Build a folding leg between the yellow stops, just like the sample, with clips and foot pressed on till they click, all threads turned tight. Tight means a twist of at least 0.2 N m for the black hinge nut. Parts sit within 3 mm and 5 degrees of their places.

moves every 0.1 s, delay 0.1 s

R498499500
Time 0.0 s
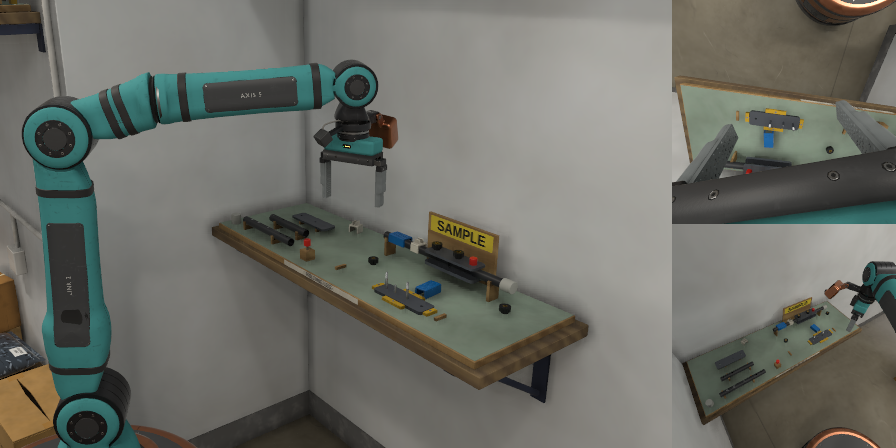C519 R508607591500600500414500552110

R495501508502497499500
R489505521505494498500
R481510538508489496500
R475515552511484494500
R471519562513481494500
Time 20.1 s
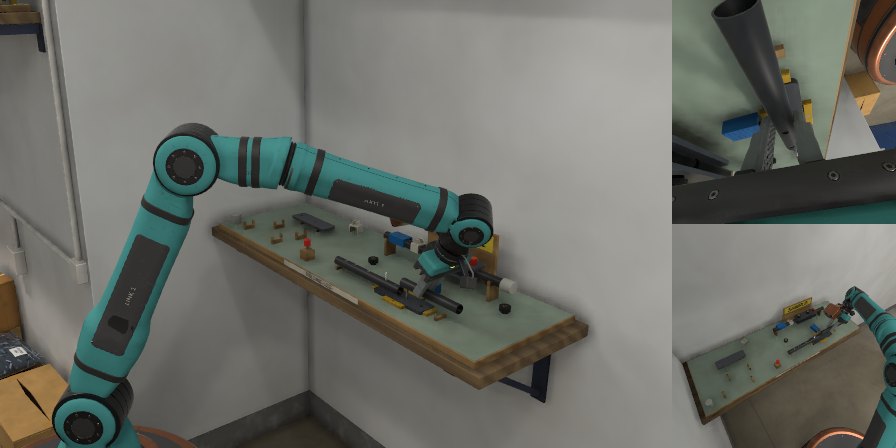C519 R547662599468585542421500439022

hold
hold
hold
hold
R499504500
R499510500
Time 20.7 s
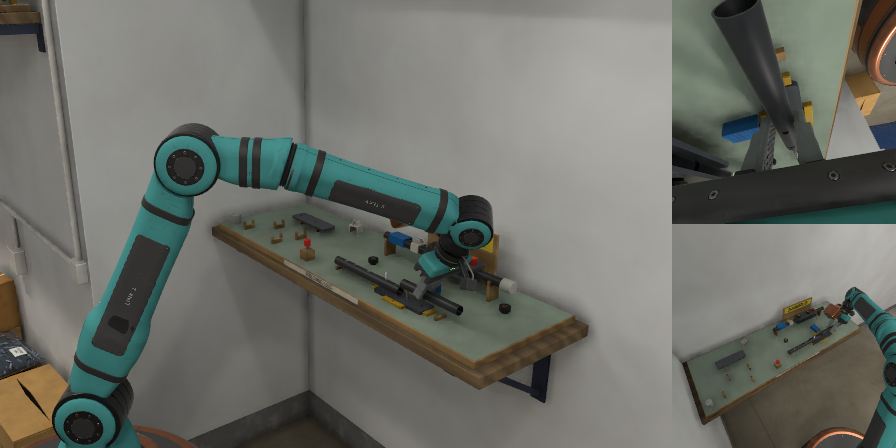C519 R547663599468585542421500439022

R499514500500499499500
R499515500
hold
R499505500
hold
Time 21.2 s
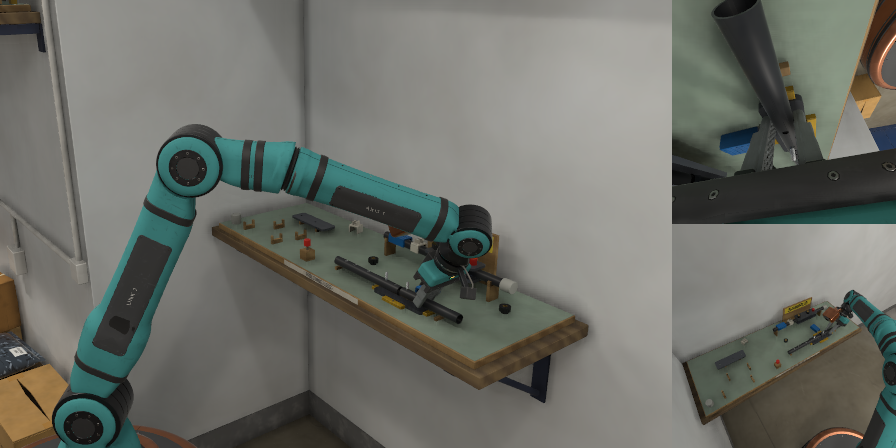C519 R547668599468585542421501438022

hold
R499500500500500500510
R499500500500500500506
hold
hold
hold
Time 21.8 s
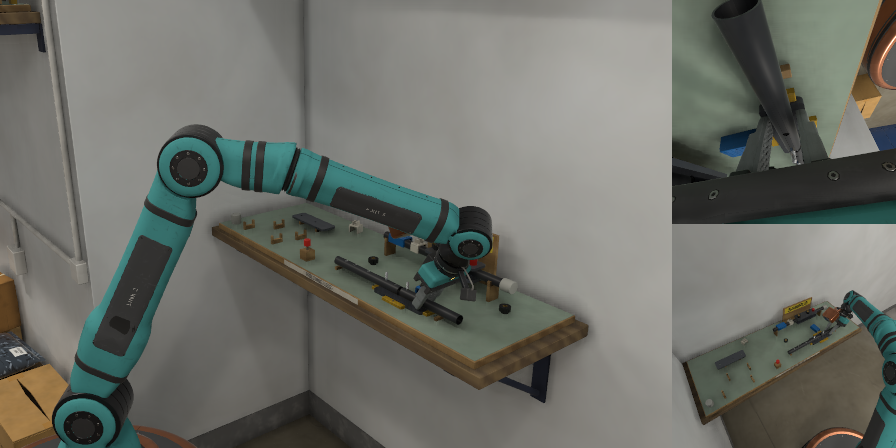C519 R547669600468585542421501438028

hold
R501486498
R501473500
R494463514
R485461533
R475466551
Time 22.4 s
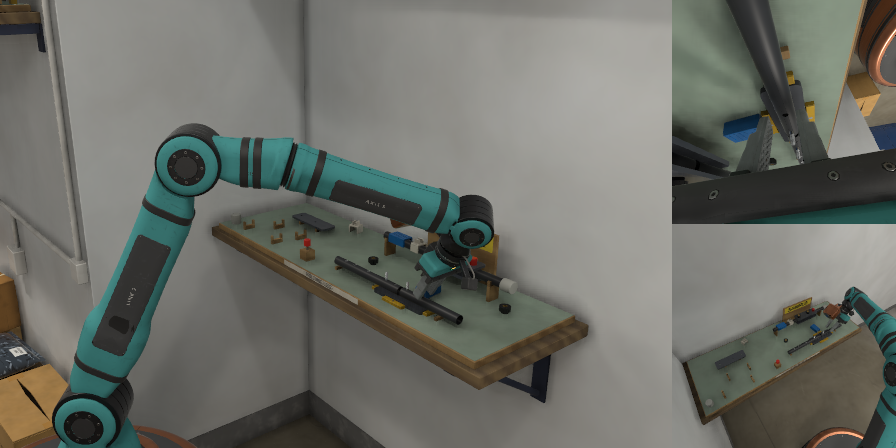C519 R546660603468585542421501439028

R470473561500500500504
R468481565
R466488567501501501514
R466493569
R465496570501500500509
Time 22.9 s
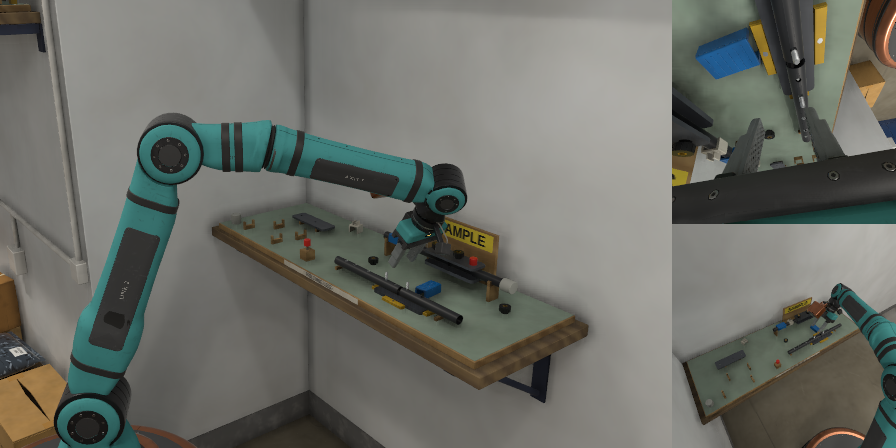C519 R534653628468585542421500439046

R466498570501500500500
R465499570501500500504
R465501569
R465503569
R466503569
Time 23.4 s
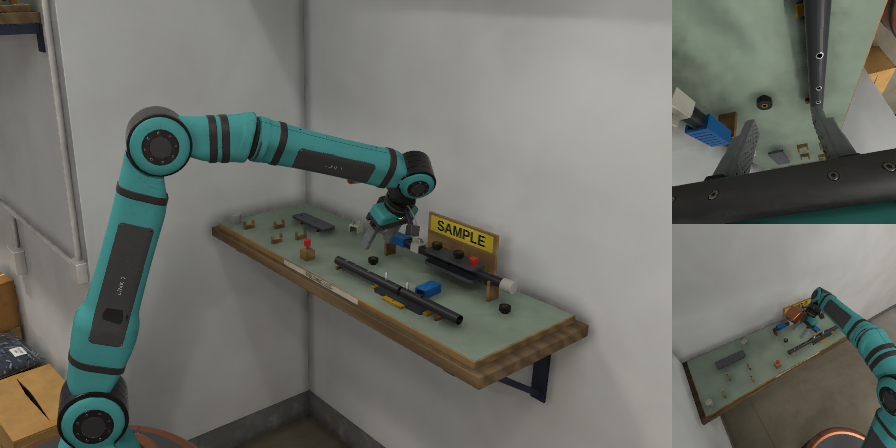C519 R523653652468585542421500439059

R465504570501500500503
R465504570
R465504570
R466504570
R466505570
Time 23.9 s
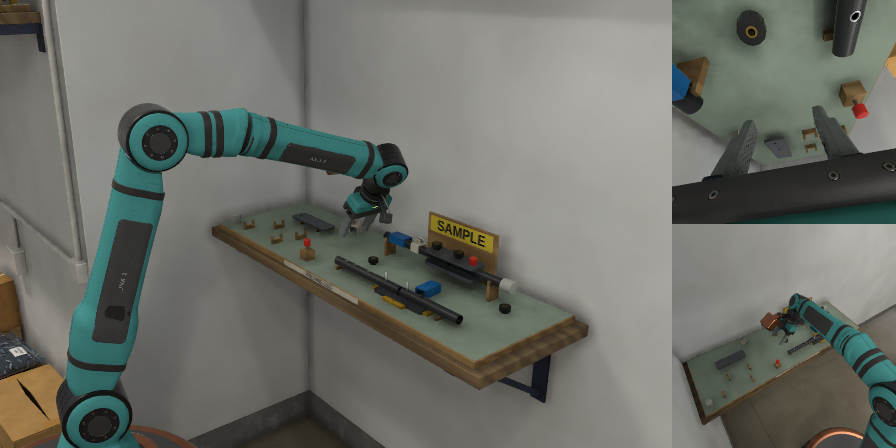C519 R509655682468585542421500439062

R466505570
R465505570
R465506570
R466507570501501501500
R466508569
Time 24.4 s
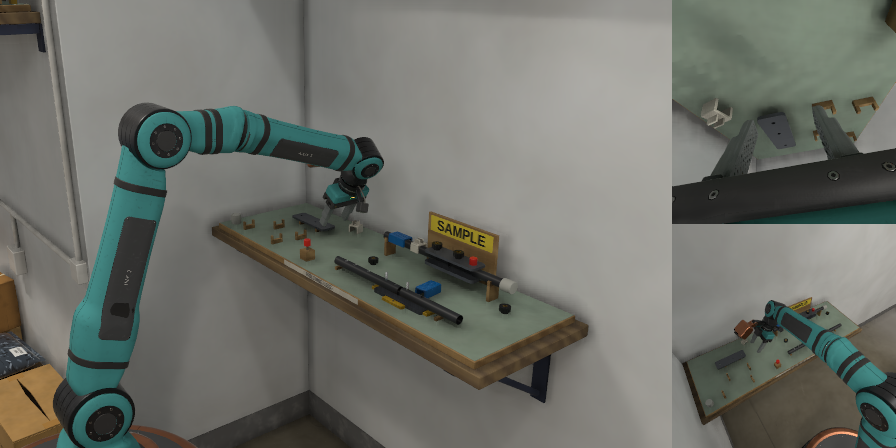C519 R496658709468585542421500439062

R467507566
R471506557
R477504545
R486503529
hold
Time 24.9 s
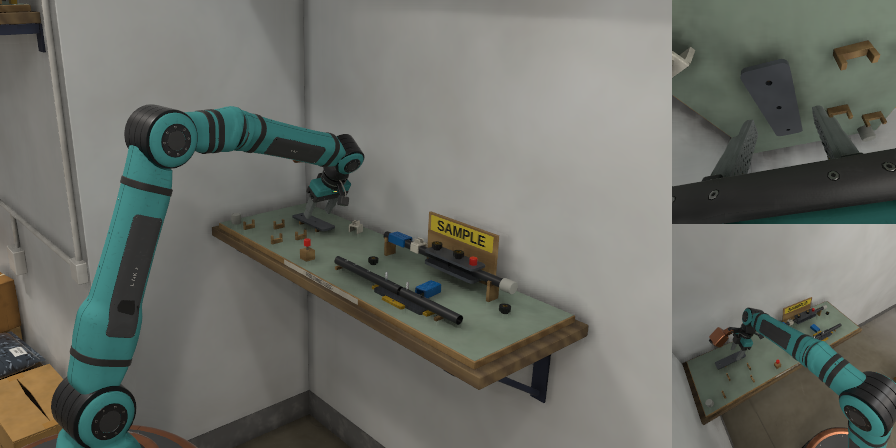C519 R486661729468585542420500439062

hold
hold
hold
hold
R496506504
R493513509
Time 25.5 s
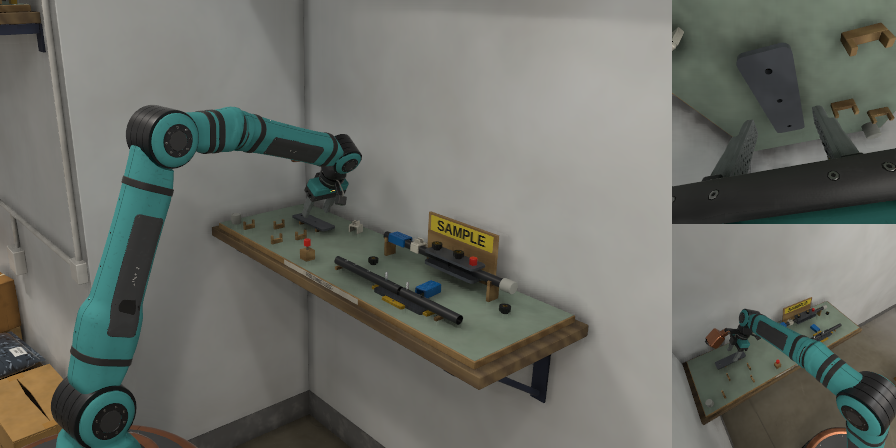C519 R485661732468584543420500440062

R492518511
R492518511
R493516509
R493513507
R494509505
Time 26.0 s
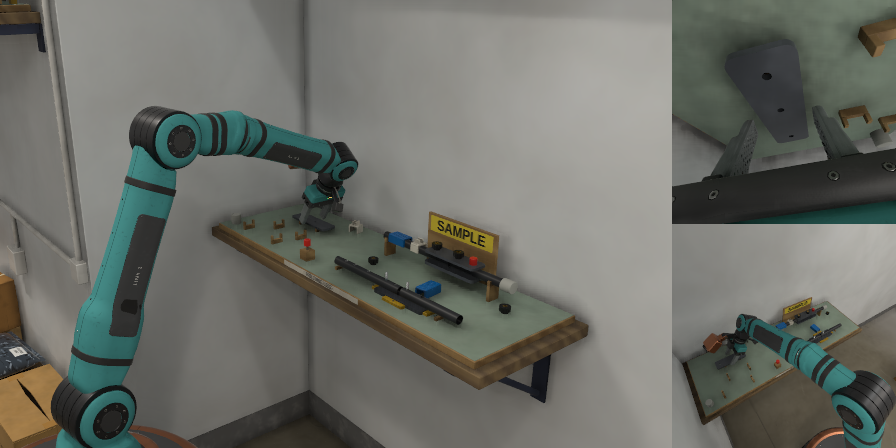C519 R483668736467584543420500440062

hold
R498501501
R499499500500500500460
R499499500500500500460
R499499500500500500460
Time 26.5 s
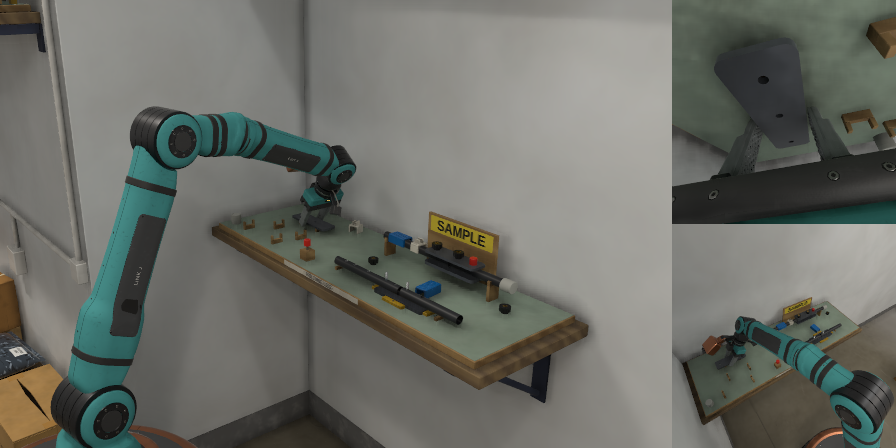C519 R482670736467584543420500440047

R499499500500500500490
R499499499500500500490
R499499499500500500490
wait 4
R501485496
R504473490
R510464476
R516465460
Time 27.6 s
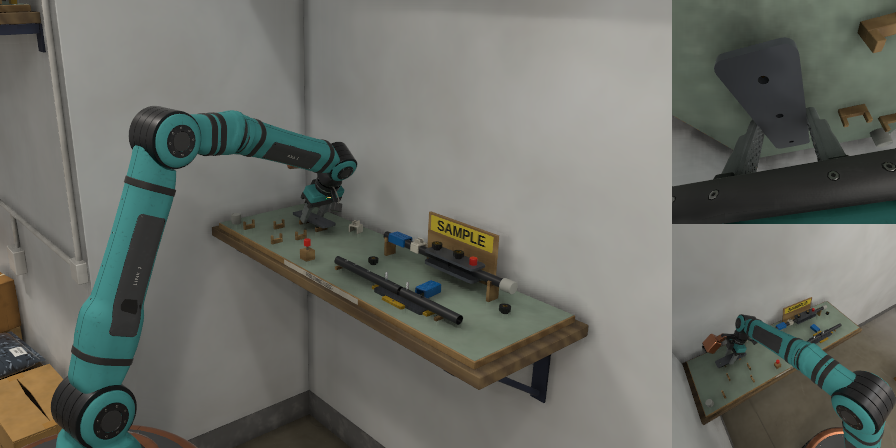C519 R483664734467584543420500440047

R522472446
R527480437
R529485433
R529489432
R529491431
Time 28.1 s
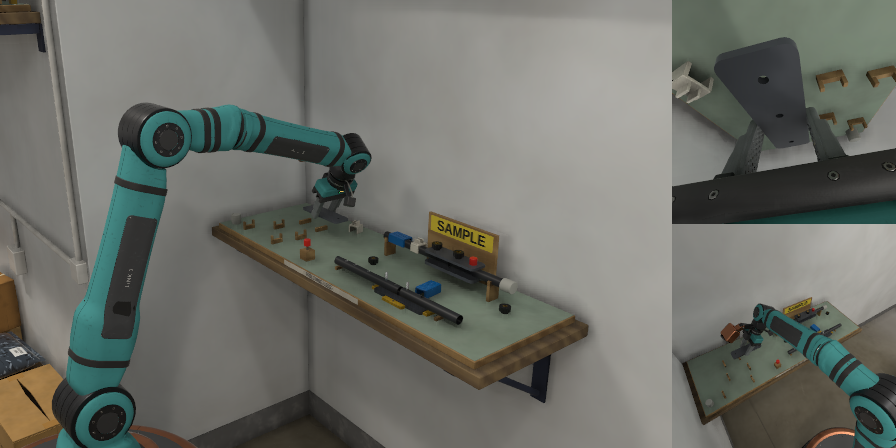C519 R493656711467584543420500440047

R529493431
R529495431
R530495431
R529496430
R530497430499499499500
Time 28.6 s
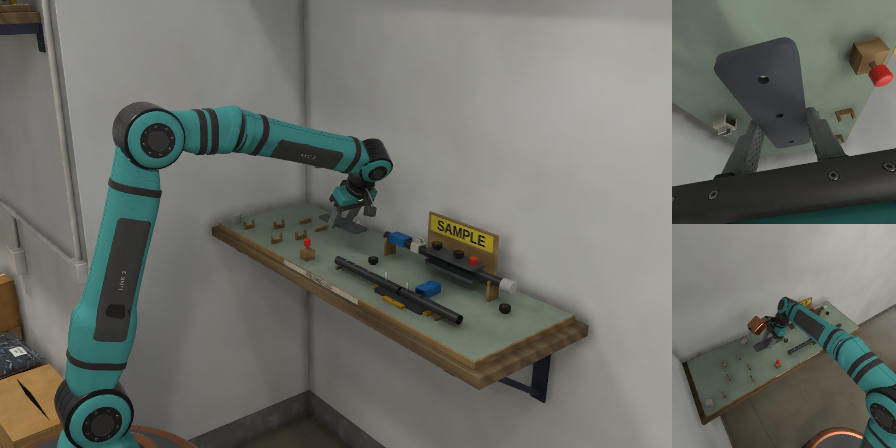C519 R504654687467584543420500440047

R529498430
R530499430
R530500431
R530501430
R530502430
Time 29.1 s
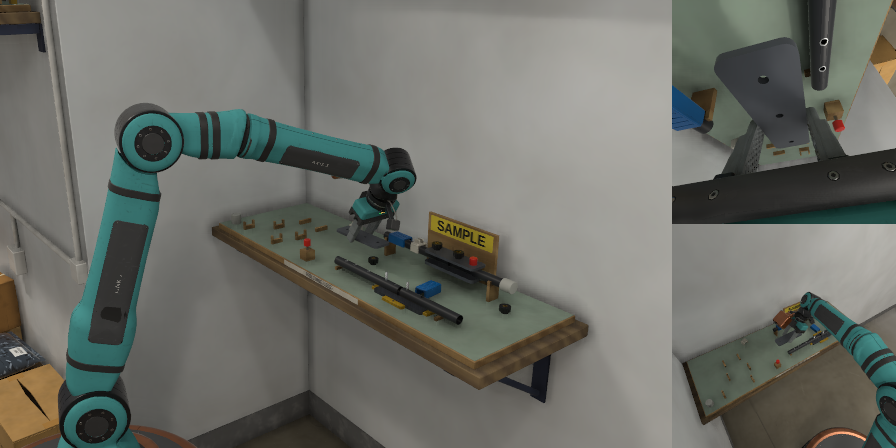C519 R517654658468584543421501439047

R529503430
R529504431
R529505431
R530505431
R529506434
